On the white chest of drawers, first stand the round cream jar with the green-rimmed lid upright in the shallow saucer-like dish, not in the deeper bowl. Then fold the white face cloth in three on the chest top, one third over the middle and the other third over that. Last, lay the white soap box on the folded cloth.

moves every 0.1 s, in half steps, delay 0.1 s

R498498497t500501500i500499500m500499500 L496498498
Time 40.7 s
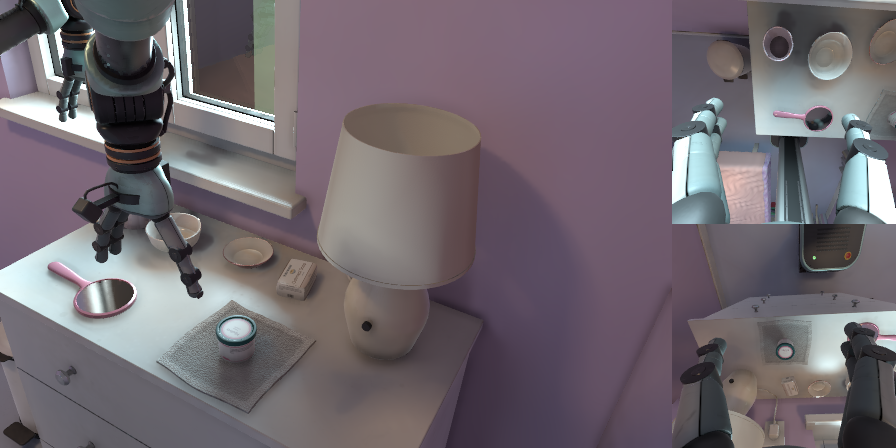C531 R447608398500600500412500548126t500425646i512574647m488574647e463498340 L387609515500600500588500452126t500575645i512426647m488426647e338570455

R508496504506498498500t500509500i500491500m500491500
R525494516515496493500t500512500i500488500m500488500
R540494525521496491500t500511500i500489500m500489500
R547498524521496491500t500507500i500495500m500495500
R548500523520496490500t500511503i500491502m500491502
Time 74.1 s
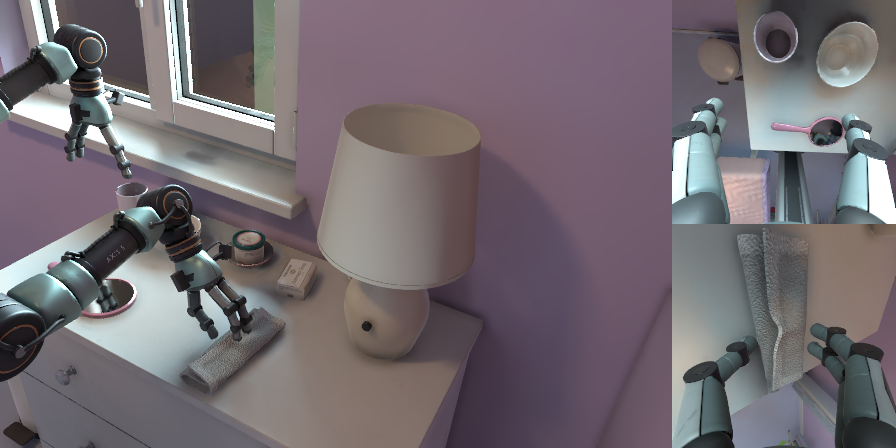C531 R462668438544586473573448456080t500450646i512548647m488547648e399625384 L387630515500600500588500452126t500575645i512426647m488426647e338592455

R517462532515492506500i500503499
R537466545525488509500
R547478554530482512500
R554488559531480514500
R552494561531480514500
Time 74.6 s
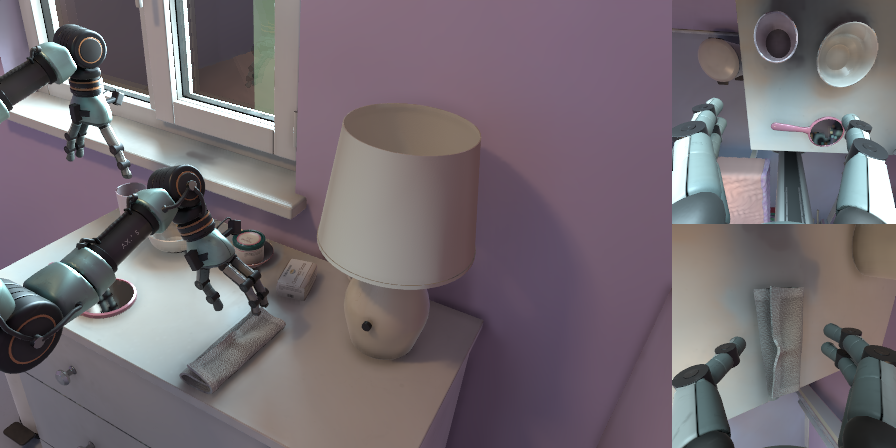C531 R470662450539592494581462456086t500448646i512551646m488551647e410623385 L387630515500600500587500452126t500575645i512426647m488426647e338592455

R552496561531478514500
R552496561531478514500
R553500562531478514500
R553506565531480514500
R544512560524484512500
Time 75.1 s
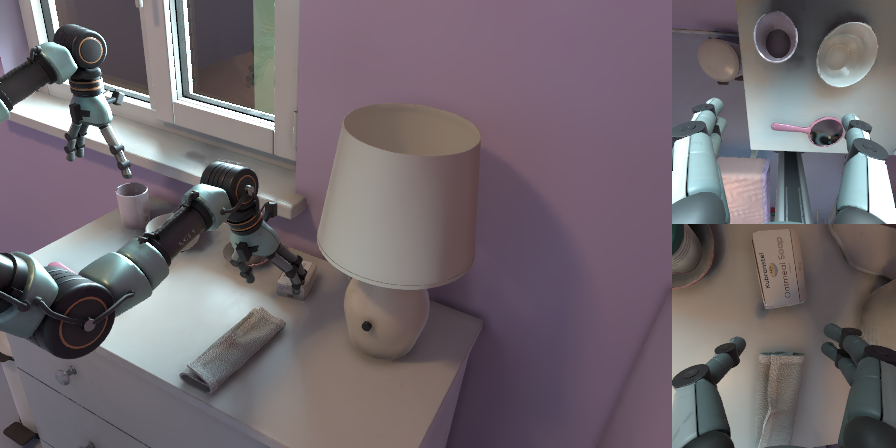C531 R484662467525593525593485465086t500448646i512551646m488551647e427615387 L387630515500600500588500452126t500575645i512426647m488426647e338592455

R532514551516488508500
R516510533508492504500
R505504514506496501500
R500498503
hold
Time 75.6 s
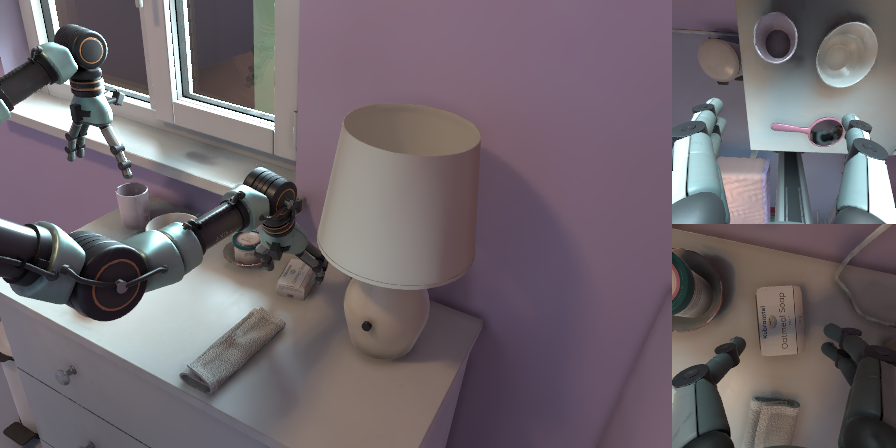C531 R490665478517591537596493472086t500448646i512551646m488551647e432608391 L387631515500600500588500452126t500575645i512426647m488426647e338592455

R496498498500500500500
hold
hold
hold
R499498498
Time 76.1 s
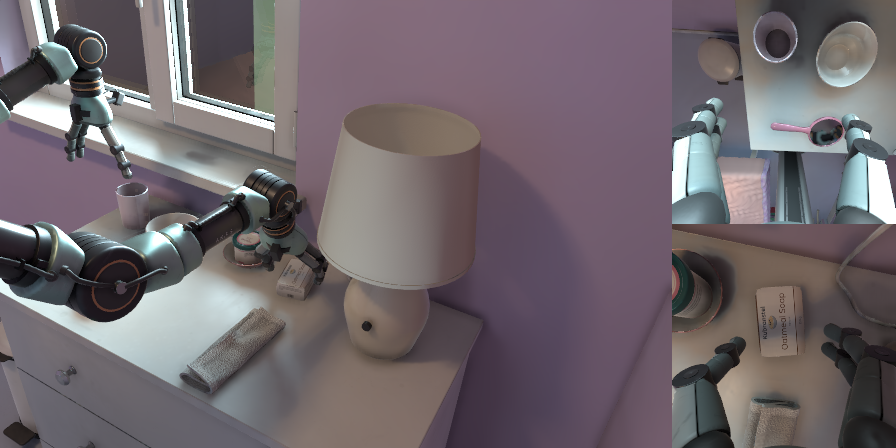C531 R490665478517591537596493472086t500448646i512551646m488551647e432608392 L387630515500600500587500452126t500575645i512426647m488426647e338592455

R497502500
R496506501
R497506502500498500500
R497506502
R496506501
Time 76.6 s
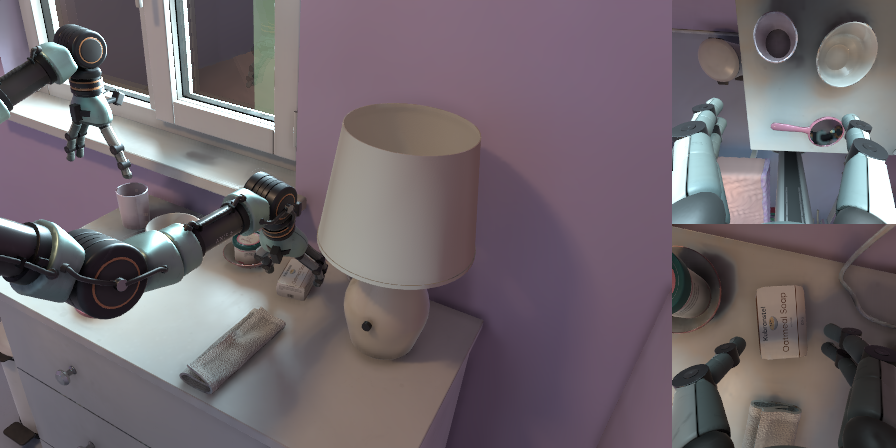C531 R490667478517591537596494473086t500448646i512551646m488551647e432607393 L387630515500600500588500452126t500575645i512426647m488426647e338592455

R496506501
R496506501
R497506502
R497508502500498500500
R497506502
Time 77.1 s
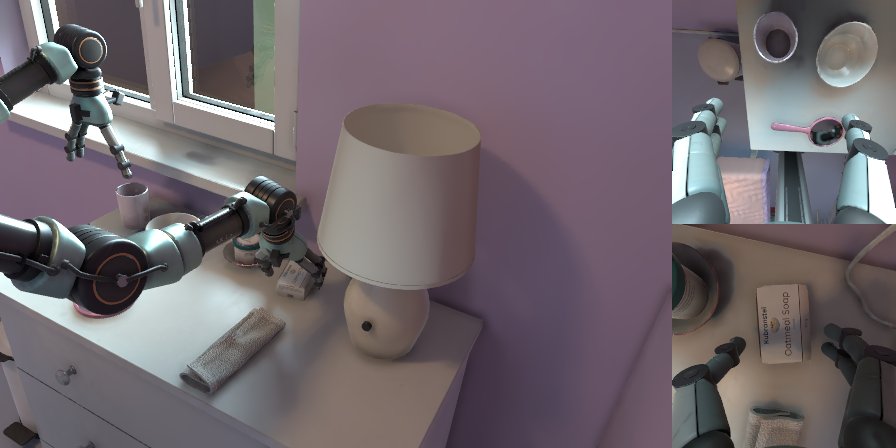C531 R490670479516591537596494473086t500448646i512551646m488551647e432606394 L387630515500600500588500452126t500575645i512426647m488426647e338592455

R497506502
R498506501
R500506503
R498506504
R497506502
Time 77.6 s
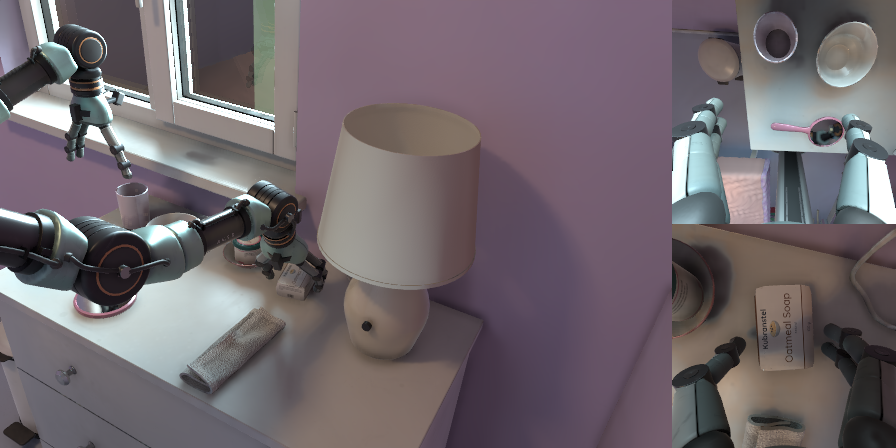C531 R490672480516591537596494473086t500448646i512551646m488551647e432604396 L387630515500600500588500452126t500575645i512426647m488426647e338592455

R498506501
R498506501
R497504500
hold
hold
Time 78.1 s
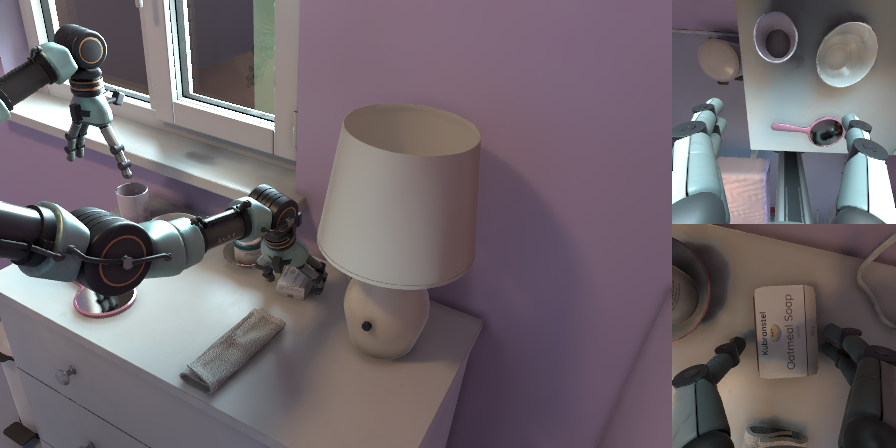C531 R490674481516591537596494473086t500448646i512551646m488551647e432603397 L387630515500600500588500452126t500575645i512426647m488426647e338592455

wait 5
Rt500511500i500491500m500492500
Rt500514500i500487500m500488500
Ri500487500m500488500
Ri500488500m500488500
Ri500495500m500494500
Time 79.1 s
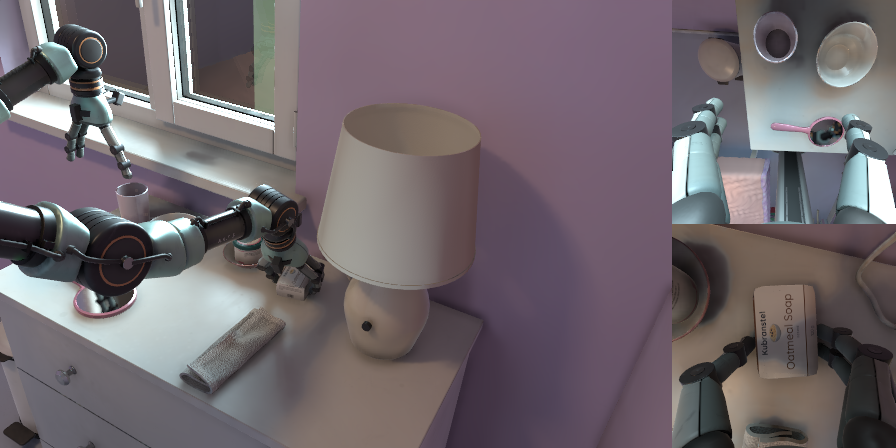C531 R490674481516591537596494473061t500461646i512539646m488539647e432603397 L387630515500600500588500452126t500575645i512426647m488426647e338592455

Rt500499500i500501500m500495500
Rt500502499i500499500m500499500
Rt500506499i500496500m500497500
Rt500510498i500493499m500495499
Rm500494499
Rt500510499i500492499m500493499
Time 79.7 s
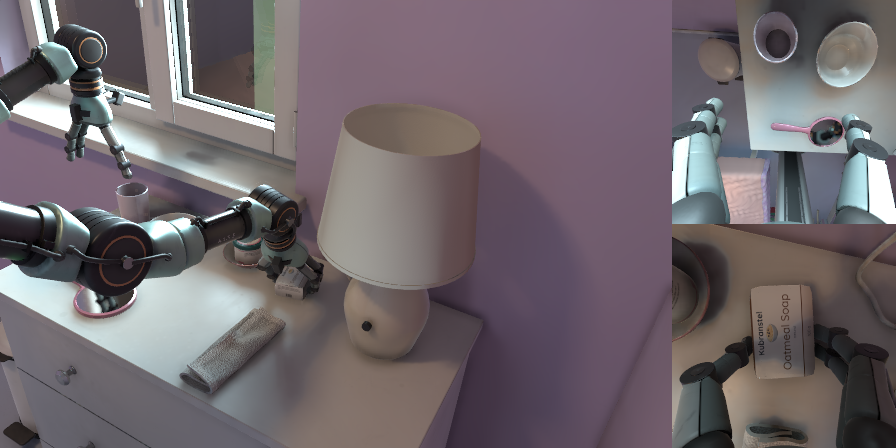C531 R490674481516591537596494473057t500462645i512537646m488536647e432603397 L387630515500600500588500452126t500575645i512426647m488426647e338592455

Rm500493499
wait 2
R493472485
R489450470
R480442452502504499500
R471448439500508500500
R461466427500512500500
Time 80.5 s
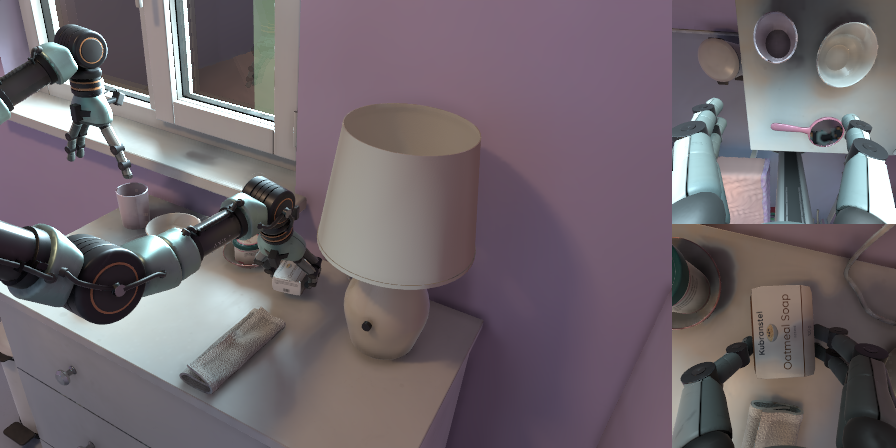C531 R487666474517591537596493472057t500462645i512537646m488536647e430614385 L387630515500600500588500452126t500575645i512426647m488426647e338592455

R456480420500516500500
R454490414500518500500
R452490413500518500500
R451490414500518500500
R454490414500518500500
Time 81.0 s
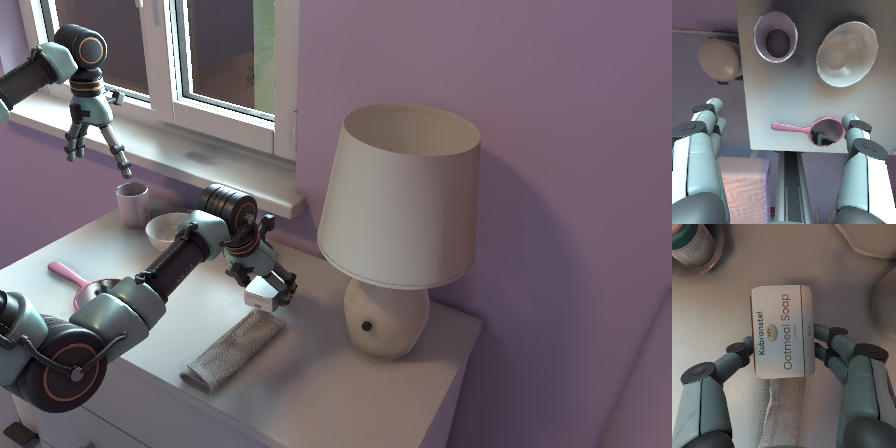C531 R476662452523591534590493458057t500462645i512537646m488536647e423625362 L387630515500600500588500452126t500575645i512426647m488426647e338592455

R456496420500516500500
R460504425500514500500
R469514443500510500500
R481520462498508501500
R488516481
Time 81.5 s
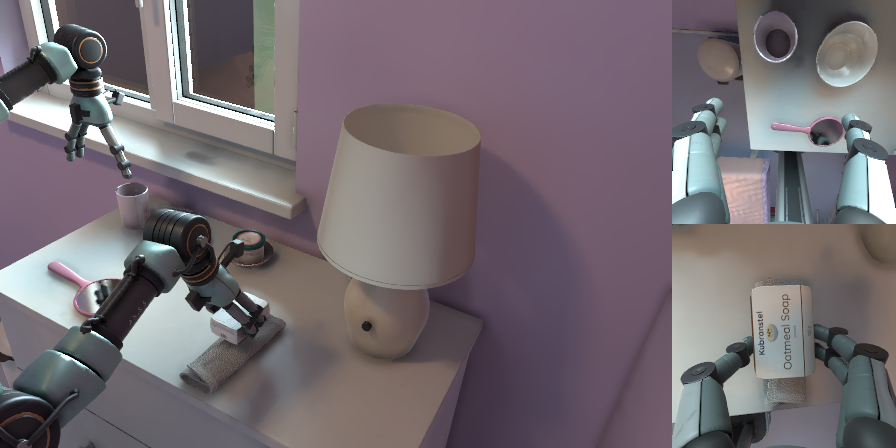C531 R466663434527591531584493447057t500462645i512537646m488536647e418628344 L387630515500600500587500452126t500575645i512426647m488426647e338592455

R494508492
hold
hold
hold
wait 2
R498498501
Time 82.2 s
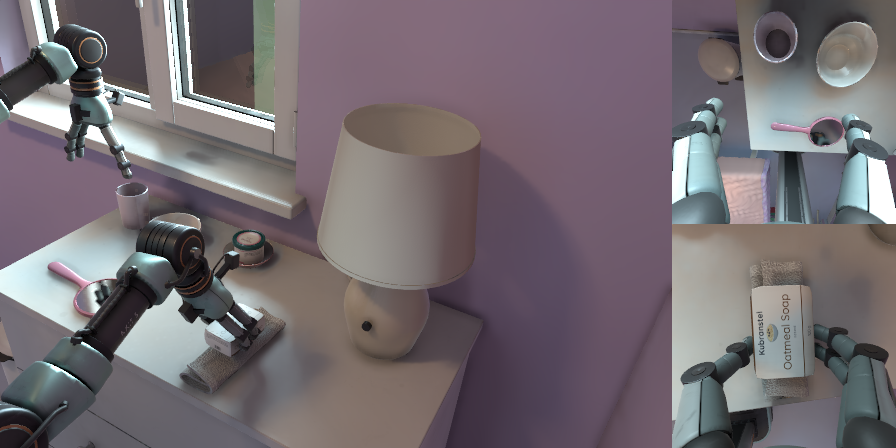C531 R466665432527591530584493446057t500462645i512537646m488536647e418628343 L387630515500600500588500452126t500575645i512426647m488426647e338592455

hold
hold
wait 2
R497500500
R497504500
R496506501
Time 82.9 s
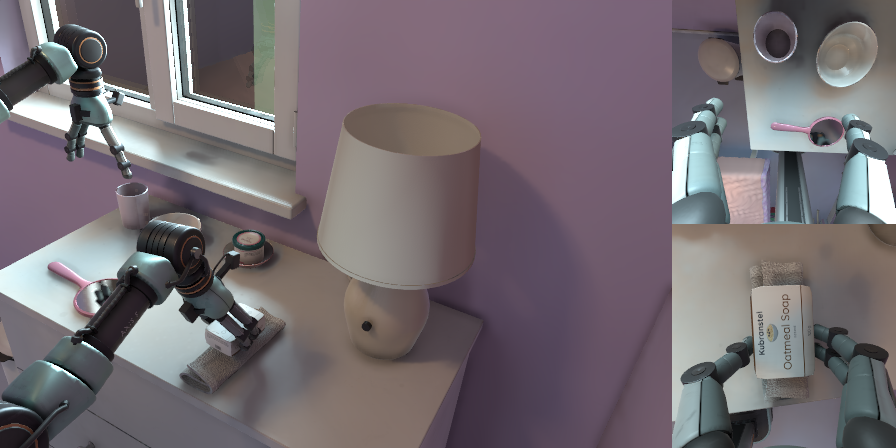C531 R466666433527591530584493446057t500462645i512537646m488536647e417628344 L387630515500600500588500452126t500575645i512426647m488426647e338592455

R494506499
R496504498
R499506498
R499508498502500499500
R497508500
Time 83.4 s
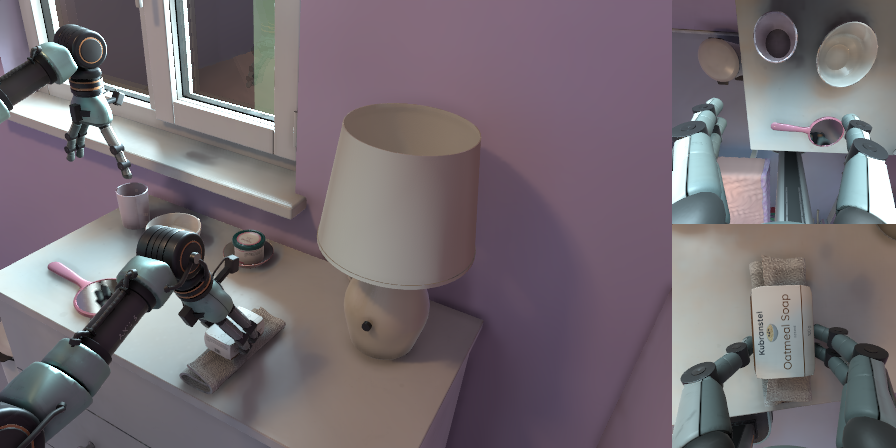C531 R466669433527591531584493446057t500462645i512537646m488536647e416629344 L387630515500600500587500452126t500575645i512426647m488426647e338592455

R497508500
R497506500
R499506498
R499508498
R498510497
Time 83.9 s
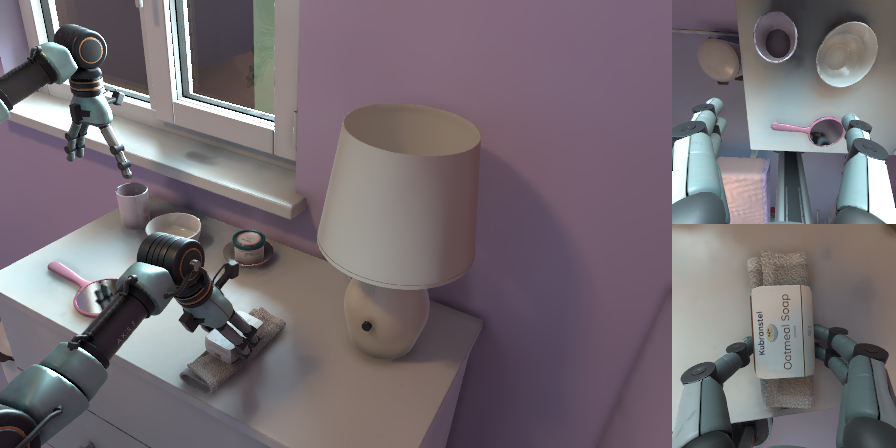C531 R466671433527591531584493446057t500462645i512537646m488536647e415629344 L387630515500600500587500452126t500575645i512426647m488426647e338592455

R499498498
R499494498
hold
hold
hold
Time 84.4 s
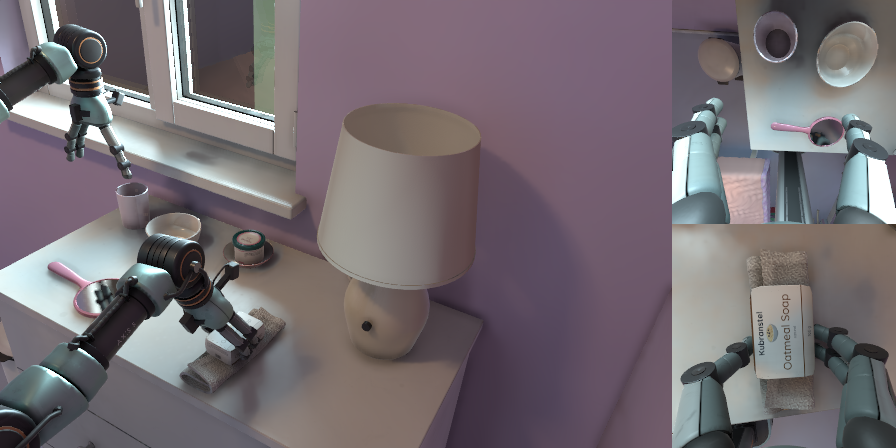C531 R466671433527591531584493446057t500462645i512537646m488536646e415629343 L387630515500600500588500452126t500575645i512426647m488426647e338592455

hold
Rt500509499i500493499
R497498500t500504500i500497500m500497500
R497496500t500499500i500501500m500501500
R497492500t500498500i500502500m500502500
Rt500497500i500503500m500503500
R497492500t500496500i500504500m500504500
R498486497t500492500i500508500m500509500
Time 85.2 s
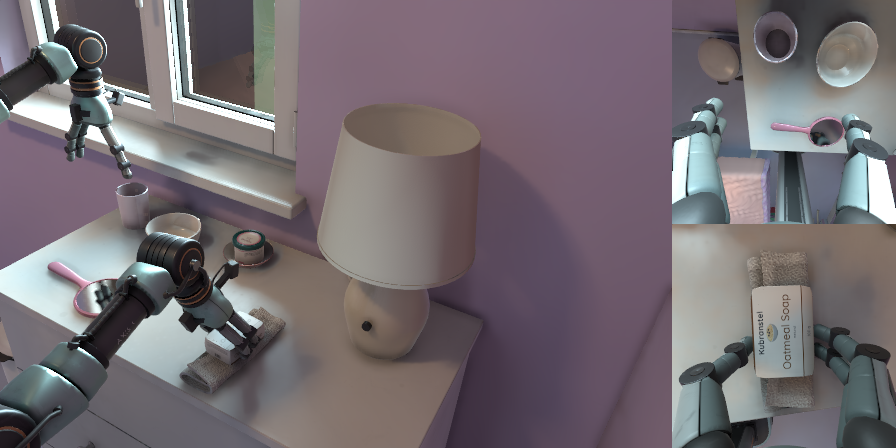C531 R465670433527591531584493446063t500459646i512539646m488539647e415629344 L387630515500600500588500452126t500575645i512426647m488426647e338592455

R493470491t500491500i500510500m500510500
R489454483i500508500
R484442477
R481436472t500499500
R480430468
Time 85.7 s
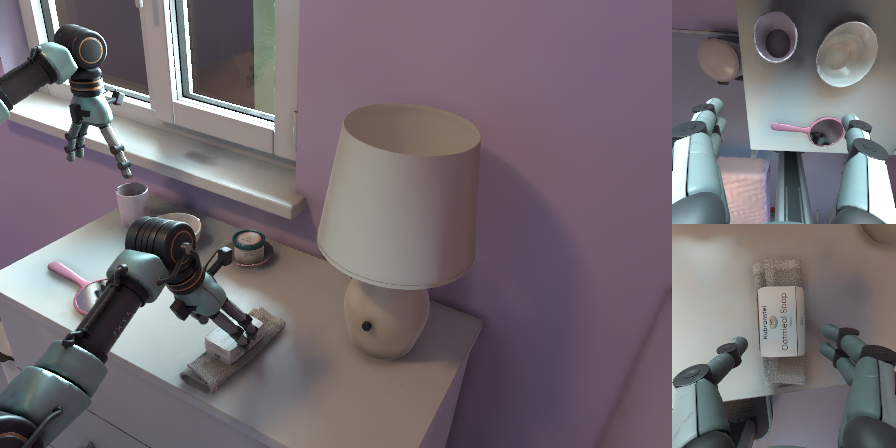C531 R463658428527591531584493446081t500450646i512549647m488548647e419627338 L387630515500600500588500452126t500575645i512426647m488426647e338592455

R479430463
R480442468
R483454475
R489470483
R494484492
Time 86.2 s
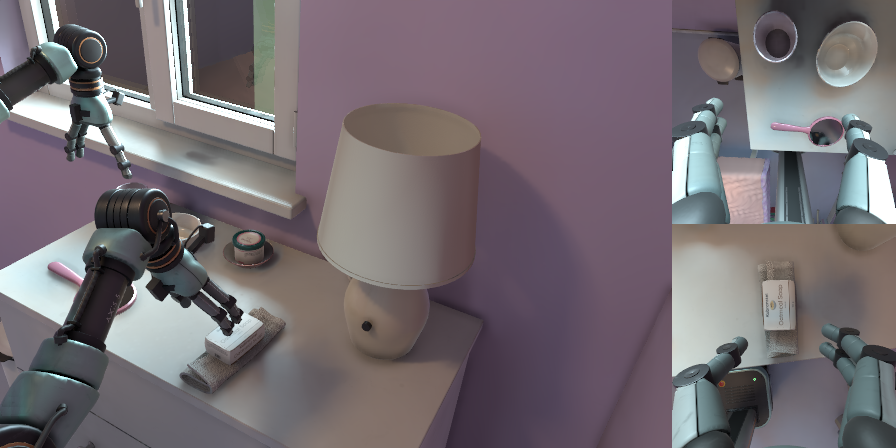C531 R459645421527591531584493446081t500450646i512549647m488549647e429620330 L387630515500600500587500452126t500575645i512426647m488426647e338592455

R498494497
hold
hold
hold
hold
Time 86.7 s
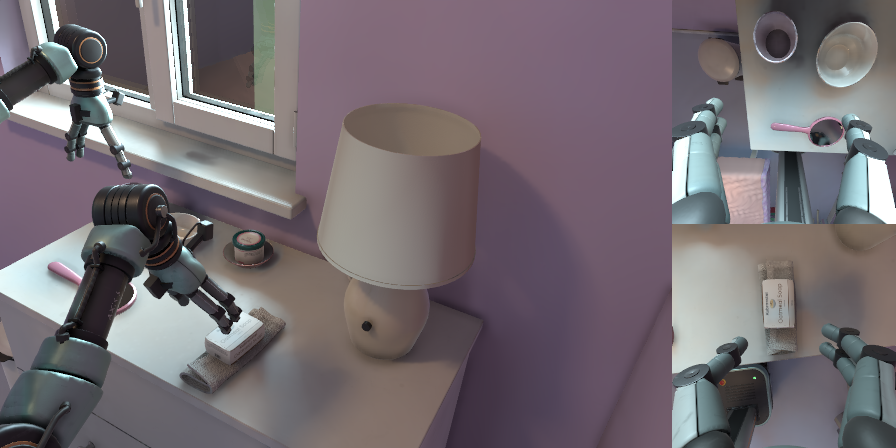C531 R459644421527591531584493446081t500450646i512549647m488549647e429620330 L387630515500600500588500452126t500575645i512426647m488426647e338592455

R497496500
hold
hold
hold
hold
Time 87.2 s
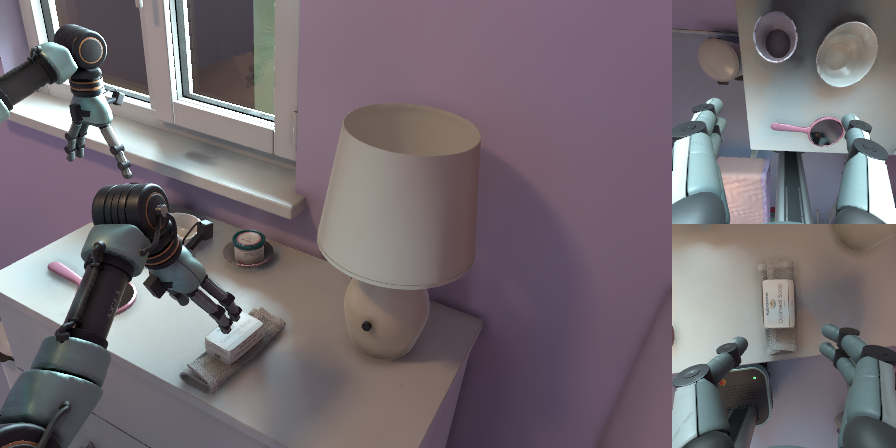C531 R459644421527591531584493446081t500450646i512549647m488549647e429620330 L387630515500600500588500452126t500575645i512426647m488426647e338592455

done
